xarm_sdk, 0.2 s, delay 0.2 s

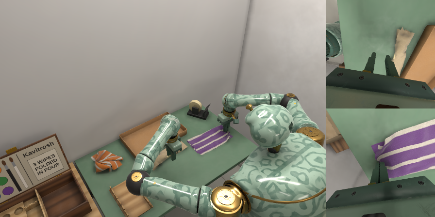R 540 -242 19, 0 2 -100, 12 99 2, 1. L 508 174 111, 0 -1 -100, 100 -3 0, 27. Base. Camera -165 651 1087, 64 -43 -64, -58 -82 -4
right.set_servo_cartesian([540.1, -242.4, 18.8, 179.0, 0.1, 173.1])
right.set_gripper_position(10)
left.set_servo_cartesian([507.6, 173.7, 111.0, 179.9, 0.5, 88.3])
left.set_gripper_position(209)
base.move(0.0, 0.0, 0.0)

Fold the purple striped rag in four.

right.set_servo_cartesian([539.5, -240.3, 21.5, 179.0, 0.1, 173.1])
right.set_gripper_position(211)
